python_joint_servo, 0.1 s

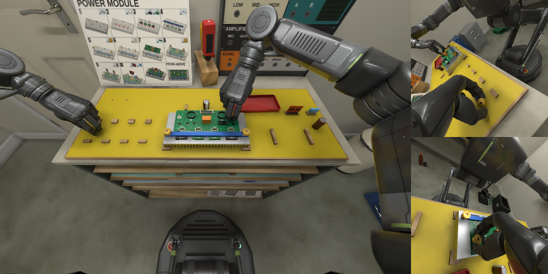R joints 107 27 -88 77 131 -100 -95, 484 -95 76, 0 1 -100, -86 51 0, 16, tips 15 31 124, 24 63 125, 6 62 125, -10 43 56, -22 42 51. L joints 120 71 -113 83 133 -89 -97, 454 395 28, 0 0 -100, 26 96 0, 20, tips 15 -27 124, 24 -61 126, 7 -62 126, -10 -40 66, -21 -39 59. Torso joints 150. Base. Head 0 45. Camera 180 2 411, 54 0 -84, 0 -100 0
right.servo_j([1.871, 0.479, -1.529, 1.347, 2.278, -1.737, -1.656])
right.gripper.move(0.016)
right.move_thumb(0.015, 0.031, 0.124)
right.move_index(0.024, 0.063, 0.125)
right.move_middle(0.006, 0.062, 0.125)
right.move_ring(-0.010, 0.043, 0.056)
right.move_little(-0.022, 0.042, 0.051)
left.servo_j([2.100, 1.231, -1.968, 1.441, 2.327, -1.551, -1.686])
left.gripper.move(0.020)
left.move_thumb(0.015, -0.027, 0.124)
left.move_index(0.024, -0.061, 0.126)
left.move_middle(0.007, -0.062, 0.126)
left.move_ring(-0.010, -0.040, 0.066)
left.move_little(-0.021, -0.039, 0.059)
torso.move(0.150)
base.move(0.000, 0.000, 0.000)
head.move(0.000, 0.785)

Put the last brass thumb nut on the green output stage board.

right.gripper.move(0.002)
right.move_thumb(0.015, 0.044, 0.120)
right.move_index(0.023, 0.056, 0.123)
right.move_middle(0.006, 0.056, 0.123)
left.gripper.move(0.004)
left.move_thumb(0.016, -0.040, 0.121)
left.move_index(0.023, -0.060, 0.125)
left.move_middle(0.006, -0.061, 0.124)
left.move_ring(-0.010, -0.040, 0.064)
left.move_little(-0.021, -0.039, 0.057)
